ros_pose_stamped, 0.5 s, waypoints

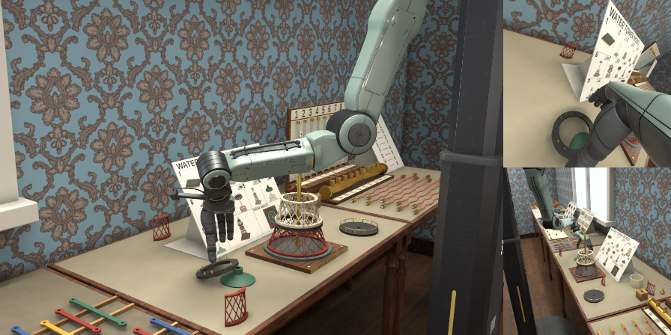R 448 263 842, -5 -1 -100, 59 -81 -2, 115, tips 20 -18 145, 27 131 147, 5 131 147, -16 132 142. Base. Camera -400 1252 1348, 58 -78 -22, -80 -60 1
pose: {position: {x: 0.4477, y: 0.2633, z: 0.8424}, orientation: {x: -0.951, y: -0.308, z: 0.027, w: 0.002}}
gripper: {position: 0.1152}
thumb: {thumb_x: 0.0197, thumb_y: -0.0183, thumb_z: 0.1448}
index: {index_x: 0.0271, index_y: 0.1307, index_z: 0.1466}
middle: {middle_x: 0.0051, middle_y: 0.1306, middle_z: 0.1474}
ring: {ring_x: -0.0159, ring_y: 0.1316, ring_z: 0.1424}
base: {forward: 0.0000, left: 0.0000, turn_left: 0.000}

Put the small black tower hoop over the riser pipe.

pose: {position: {x: 0.4527, y: 0.2627, z: 0.8266}, orientation: {x: -0.984, y: -0.178, z: 0.026, w: -0.013}}
thumb: {thumb_x: 0.0197, thumb_y: -0.0193, thumb_z: 0.1446}
index: {index_x: 0.0271, index_y: 0.1306, index_z: 0.1467}
middle: {middle_x: 0.0051, middle_y: 0.1308, middle_z: 0.1475}
ring: {ring_x: -0.0159, ring_y: 0.1308, ring_z: 0.1425}
